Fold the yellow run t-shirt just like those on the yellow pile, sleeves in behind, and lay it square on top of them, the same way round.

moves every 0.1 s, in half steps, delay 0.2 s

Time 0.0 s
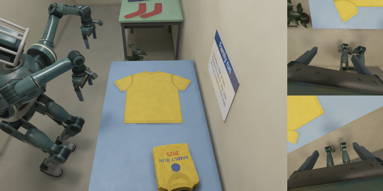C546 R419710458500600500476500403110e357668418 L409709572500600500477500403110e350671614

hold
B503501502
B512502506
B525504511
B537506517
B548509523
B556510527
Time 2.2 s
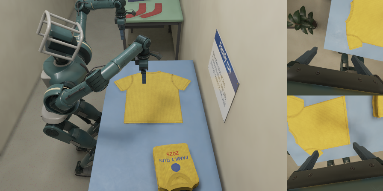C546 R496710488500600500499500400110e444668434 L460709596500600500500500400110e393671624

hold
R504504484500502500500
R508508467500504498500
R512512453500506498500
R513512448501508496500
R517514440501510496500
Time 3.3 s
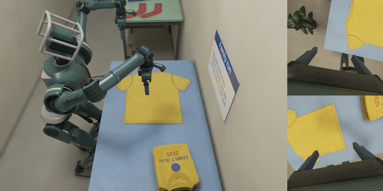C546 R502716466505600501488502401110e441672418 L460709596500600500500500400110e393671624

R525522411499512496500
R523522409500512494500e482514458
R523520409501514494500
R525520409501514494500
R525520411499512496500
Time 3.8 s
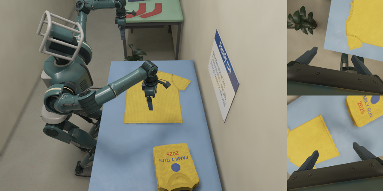C546 R508721443509600501478503403110e437677406 L460709596500600500500500400110e393671624

R524522413499512496500
R524520415501512494500
R521518419501512494500
R519518424501512496500
R520516431499510496500e497512489
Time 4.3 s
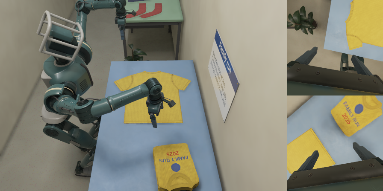C546 R514726421514599501467505406110e435683399 L460709596500600500500500400110e393671624

R518514437499508496500e498508493
R515512442501508496500
R513512450500508498500
R512508462500506498500
R507504479
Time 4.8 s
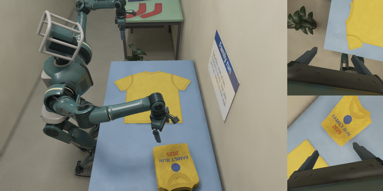C546 R518730403516599500459507409110e435686396 L460709596500600500500500400110e393671624

R502502492
hold
hold
hold
hold
hold
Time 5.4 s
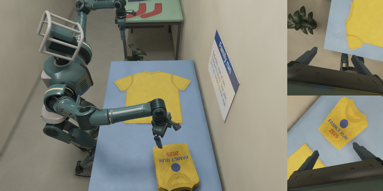C546 R519731399517599500457507410110e436687396 L460709596500600500500500400110e393671624

L497502503
L496504509498500500500
L492508515496500499500e487512511
L489514520496500499500e480516513
L484520523494500499500e477524517
L481524524492502498500e474532520
L481530524490502499500e474538522
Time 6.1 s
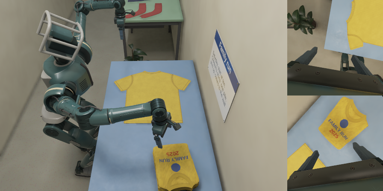C546 R519731399517599500457507410110e436687396 L458711599500600497500497400110e390674626

L482536522490504499500e475544525
L481542518488508499500e477552525
L483546510486512498500e481558526
L485552500486514498500e485564525
L490556491486518498500e494566523
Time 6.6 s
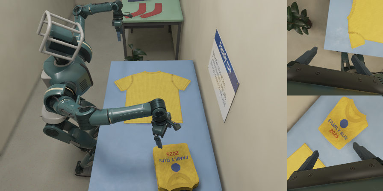C546 R519731399517599500457507410110e436687396 L453722605502599486494486401110e383688634

L493558480484524496500e503572521
L498556467484528496500e512574519
L501554455487532495500e525572515
L504552443489538495500e536568511
L507546434489542493500e546560507
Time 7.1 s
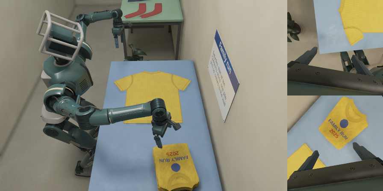C546 R519731399517599500457507410110e436687396 L452736598500596472472473408110e385706639

L509540426491544494500e555556502
Re500500500 L508532421494546490500e563546495
L506526421499548489500e570534493
L502520420501550488500e571520489
L499516423505552489500e574510484
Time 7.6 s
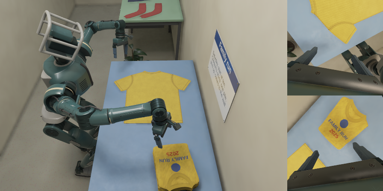C546 R519731400517599500457507410110e436687396 L453746579495594468436472429110e399719639

L495512429507550487500e571498481
L493510436509548488500e570490477
L490508444511546488500e564482477
L489508454514542487500e557478477
Re500498500 L489506462516538487500e549472477
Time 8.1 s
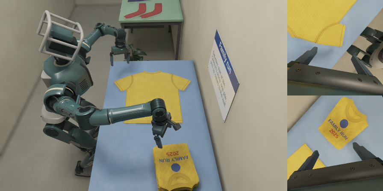C546 R519731399517599500457507410110e436687396 L452749561492597478409484463110e418719633

L489506470515534489500e543472476
L489506477515530491500e537470476
L492504483514528493500e530468481
L493504488512522493500e523472483
L494502492510518494500e516478487
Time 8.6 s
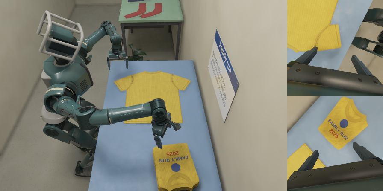C546 R519731399517599500457507410110e436687396 L449751554497600494400496491110e429711627

L495502495507512496500e514486487
L499502498505508497500
hold
L500500500
hold
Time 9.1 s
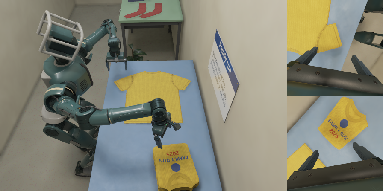C546 R519731399517599500457507410110e436687396 L448751552500600500400500501110e432708625

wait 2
R494506509500506500493 L500502500500500500493
R485512519500510500486e489510485 L500506500500500500486
R479516528501514502500e486512482 L498508500e500496500
R476518531501516502489 L498508500500500500491
R473520534501518502500 L500508500
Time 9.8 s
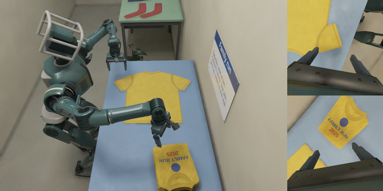C546 R518732401517599499454507411100e434687395 L448752552500600500400500501098e432708625

R469522540501520502493 L500510500500500500494
R467526541501522504500 L500512500
R464528544503524505493 L498512500502500500493
R463528548503526503500 L498512500
R460528552503526503493 L500512500500500500493
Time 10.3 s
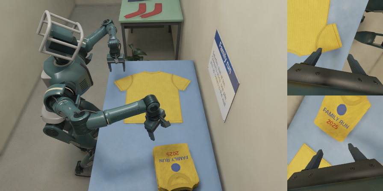C546 R510738412514599497438507422077e430688391 L448755552500600500400500501079e432709625

R458530553503526505500 L500514500
R458532553503528505493e496494501 L500514500500500500493
R459532556503528505500 L498514500
R457532557503528505493 L498514500500500500493
R457534557503530505500 L500514500
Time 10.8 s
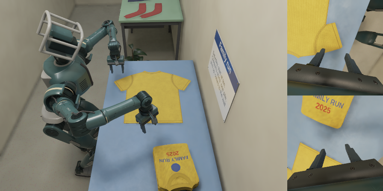C546 R499746426511599497421507439060e428688390 L448758552500600500400500501061e432711625

R457534555503530505493 L500514500500500500493
R457532557503528503500 L500514500
R457532555503528503494 L500514500500500500495
R460530554503528505500 L500514500
R460530552503528505500 L498514500
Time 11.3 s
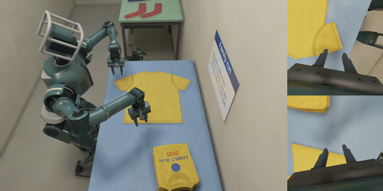C546 R488755441507600497408505461042e430687392 L448762552500600500400500501043e432712625

R462528550501526502500 L498512501
R463528548501524502500 L498512500
R466526545503522503500 L500510500
R469524542503522503500 L500510500
R472520538501520502500 L500510500
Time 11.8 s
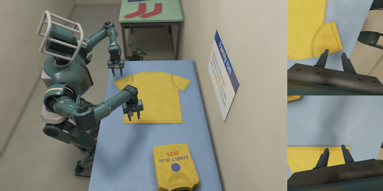C546 R479762453504600498402503482040e434686395 L447765552500600500400500501042e432714625

R475518535501516502500 L500508500
R478516529501514502500 L500508500
R482514522501512502500 L500506500
R491508512
hold
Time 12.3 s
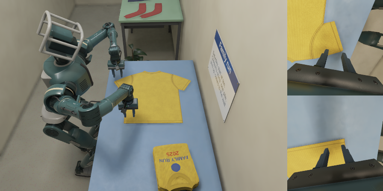C546 R471767463501600499400501500040e439686401 L447767552500600500400500501042e432715626

R500500500
hold
L500502500
R500506500 L500506498
R499514498 L501514496
R499520498 L501520496
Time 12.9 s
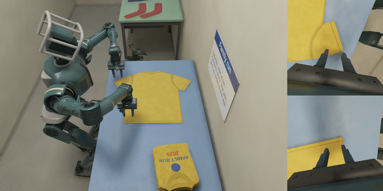C546 R470768464500600500400500501040e440686401 L447768552500600500400500501042e432715625

R499524498 L501524496
R499526498 L503526495
R497528497 L504528493
R497528497e506524491 L501528494
R499526498e506528491 L501526494
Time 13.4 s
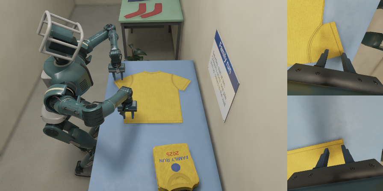C546 R470774463500600500400500501040e441688401 L448774551500600500400500501042e433717625

R499522498 L503522497
R499516498 L501518496
L500510498
hold
R500500500
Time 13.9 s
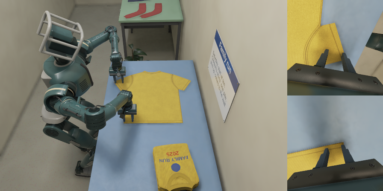C546 R469779463500600500400500501040e442693400 L448780550500600500400500501042e435721623

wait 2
R500502500 L500502500
R500506500 L500504500
R500508500 L500506500
R500506500 L500506500
R500506500 L500506500
R500506500 L500504500
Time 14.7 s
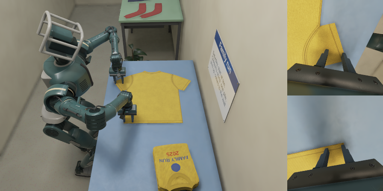C546 R469781463500600500400500501040e443694400 L448781550500600500400500501042e435721623

R500508500 L500506500
hold
hold
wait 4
R500508500501500502496 L502504500500500500495
R502506500
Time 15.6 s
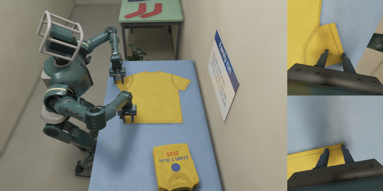C546 R469781463501600500400501501040e443694400 L448781550500600500400500501042e435721623

R502506499500500502495 L504506501500500500495
R504506499 L506504500
R504506499500500502495 L508504500500500500495
R506506500 L508504500
R504506499500500500496 L506504501500500500495
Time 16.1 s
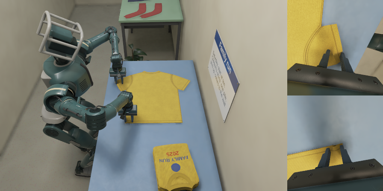C546 R470781463500600500400500502026e443694400 L449781550500600500400500502028e435721623

R504506499 L508506500
R504506499500500500495 L508504500500500500495
R506506500 L508504500
R506506500500500502496 L506506501500500500495
R506506500 L506506500
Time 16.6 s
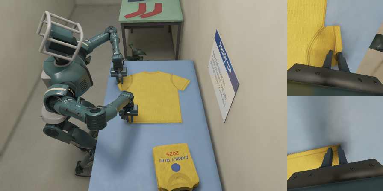C546 R471781463501600500400501502017e443694401 L450781550500600500400500502018e435721623

R504506499500500502496 L506504500500500500496
R506506500 L508504500
R506506500500500500497 L508506500500500500497
R506506500 L508506500
R504506499 L506504501
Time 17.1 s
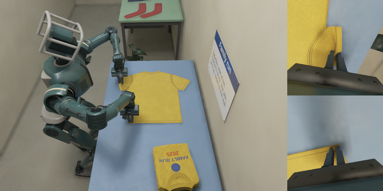C546 R473781463500600500400500502005e444695401 L452781550499600500400500502005e435721623

L506504501
hold
hold
L502506500
hold
hold
L502504500
hold
hold
L502506500
hold
hold
hold
L502504500
hold
hold
L502506500
hold
hold
hold
L502504500
hold
hold
L502506500
hold
hold
hold
L502504500
hold
L502506500
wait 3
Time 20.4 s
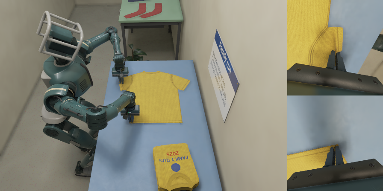C546 R473781463500600500400500502005e444695401 L453781550499600500400499502005e435722623

L502504500
hold
hold
L502506500
hold
hold
hold
hold
L502504500
hold
hold
L502506500
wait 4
L502504500
hold
hold
L502506500
hold
hold
R502500500 L502486500
R502492500501500502500 L504468499
R502486500501500504500 L506460500502500500495
R502482499 L508462500
R504484499499498504500 L513464499500500502500
R506486501500500506500 L515466500499500504500
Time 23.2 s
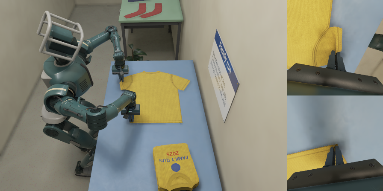C546 R474779463498600500400498502005e443694401 L454775550499600501400499502003e436719623

R504486501500500508500 L516470500
R504488501500500508500 L519472499501500504500
R506488500499500510500 L521472499500500506500
R506490500501500511500 L525474500500500506500
R508490500501500511500 L527476501500500506500
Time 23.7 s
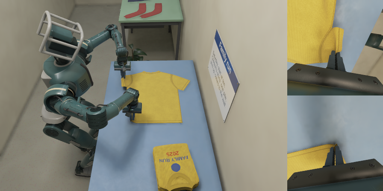C546 R475775463491600500400491501005e444694402 L458766549495600501400495501003e438715621

R508490500499500510500 L529478499500500506500
R510492501499500512500 L532480498499500506500
R510492501500500515500 L533482500499500506500
R511492499500500515500 L535482499500500506500e517486482
R511492499501500513500 L537484499500500506500
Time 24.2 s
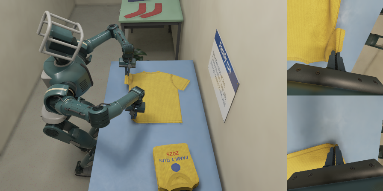C546 R478773463481598500402481502005e446695405 L466760549490599500401490501003e441714618

R510494501501500513500 L537488499500500508500
R510496501500500515500 L539490500500500508500
R512496501500500515500 L541490500500500508500
R513496499500500515500 L541492500500500506500
R513496499498500514500 L541494500500500506500
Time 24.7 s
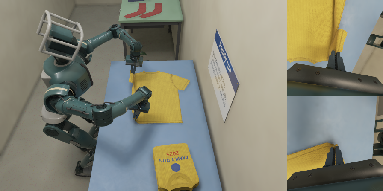C546 R480771463470595501405470501005e449696408 L475757549483599500401483501003e445712613

R512498501498500514500 L542496498500500508500
R512500501500500515500 L541500500500500508500
R512500501500500515500 L542502498500500508500
R513498499501500513500 L540504498500500506500e518488471
R510500501501498513500 L537504499500502506500e516478471
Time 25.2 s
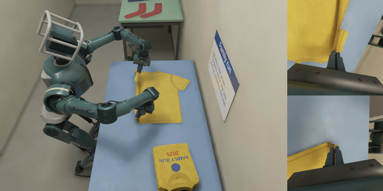C546 R483770462457590501410457502005e453699413 L486756549476597500403476501003e450712607

L525502500e509482482
hold
hold
hold
hold
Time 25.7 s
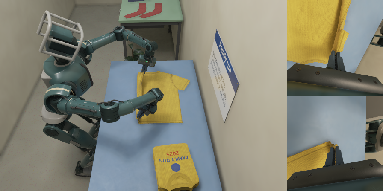C546 R485770463451587501413451501005e456702417 L492757549473596501404473502003e454709601

hold
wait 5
R511496499499502506500 L518498501499498504500
R519492499499502510500 L537498501500498508500
R520496501501500513500 L543504501500500508500
R512500501501500513500 L537510499500500506500
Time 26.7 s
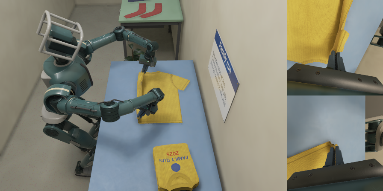C546 R486770462449586501414449502005e456702418 L495756549471596500404471501003e454709600

R510504501499500510500 L533514500500500506500
R510504501500500508500 L533516500
R510506501500500508500 L531518500499500504500
R508506500500500508500 L529518499499500504500
R508508500500500508500 L527520501501500504500
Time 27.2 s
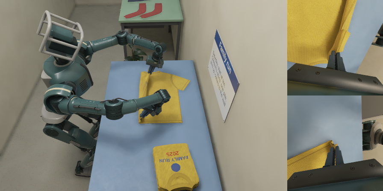C546 R490770462441580501420440502005e460707425 L505760549465594500406465501003e460711588

R508508500500500506500 L525522500
R508508500501500504500 L523524500501500502500
R506508500499500504500 L519524499500500502500
R504510499 L517526498500500502500
R504510499 L515528500
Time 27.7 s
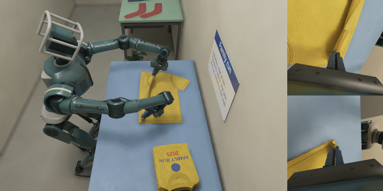C546 R492772462436577501423436502005e461711430 L511765549462593500407462501003e463715579

R504512499 L513530499
R504512501 L510530501
R502512500 L506536501
R500512500 L504536501
R500510500 L502524499
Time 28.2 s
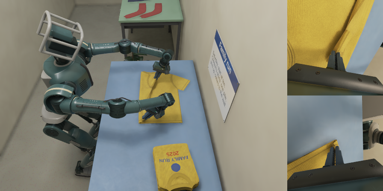C546 R493775462436577501423436502005e462713432 L514772549462593500407462501003e464718574

hold
hold
hold
hold
R498498500502498500500 L491490502
R496496499 L481480501e495482538
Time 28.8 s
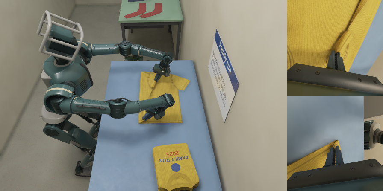C546 R493777462436577501423436502005e462714432 L515776549462593500407462501003e464721572

R494494500 L477476500
R494494500 L477478500
R494496499 L480480499
R494496499 L479482501
R494496500 L477484500
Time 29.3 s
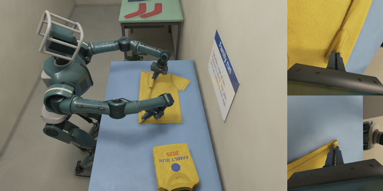C546 R491775462436577501423436501005e461713430 L509771549463593501407463501003e462717581

R494496500 L475486500
R494498500e499490498 L471486499
R494498500500500502500 L471486501
R494498500 L470488503
R494496500 L473490501
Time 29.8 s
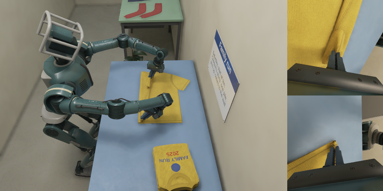C546 R490775462436576501424436501005e461711429 L503768549463593500407463501003e460716589

L480492499
R498500500 L488494499
L496500499
L502506500500500502500
R500502500 L508512500501500504500
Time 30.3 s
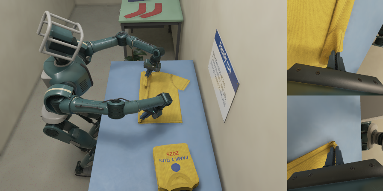C546 R489774462435576501424435501005e461711428 L498766549462593500407462501003e458715593

R502504500 L512514501500500506500
R502506499 L515516500500502506500
R502504499 L516518500500500506500
R502504500 L515518500500500506500
R504504501 L513518499500500506500
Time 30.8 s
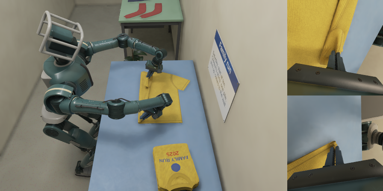C546 R489775462435576501424435501005e461712429 L501769549458591501409458501003e460717588

L513516499500500506500
R504502501 L513516499499500506500
R502504500 L510516501499500504500
R502504500 L510518501501500504500
R504504499 L511518499500500506500
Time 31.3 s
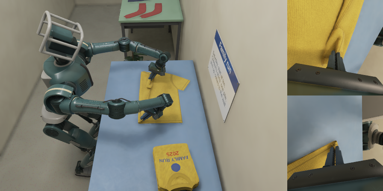C546 R490776462435576501424435501005e461712430 L505774549453588500412453501003e462720581

L511516499500500506500
R502502500
hold
hold
hold
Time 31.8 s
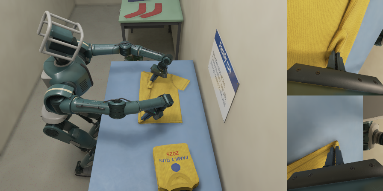C546 R491777462435576501424435501005e462713430 L507777549450587501413450501003e464722574

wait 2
R500498500500500498500 L498486501499502498500
R498496500499502496500 L496470501e497476520
R498494500500502494500 L496460501500500494500
R498494500501500494500 L494460500500500494500
R498494500501500496500 L491462502500500492500
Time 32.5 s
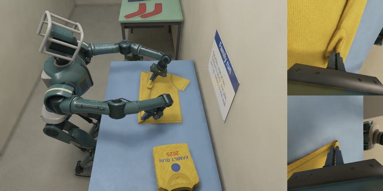C546 R490776462437577501423437502005e461712429 L506773549451587501413451502003e463718578

R496494501499500496500 L487462501500500492500
R496496501500500494500 L486462498501500490500e489466534
R494494500500500494500 L484462500499500489500e484464539
R494494499500500494500 L477460500499500487500e480464545
R494492500500500494500 L471460501499500487500e478468546
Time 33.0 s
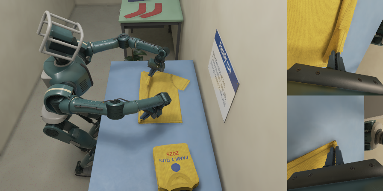C546 R490775462441581501419441501005e460708425 L503763549459591501409459502003e460711588

R492492500500500492500 L467462502500500485500e476472547
R492494500500500492500 L467466502500500485500
R492494500500500492500 L467472500500500485500
R492494500500500494500 L469480500499500487500
R490494499500500492500 L467486502499500487500
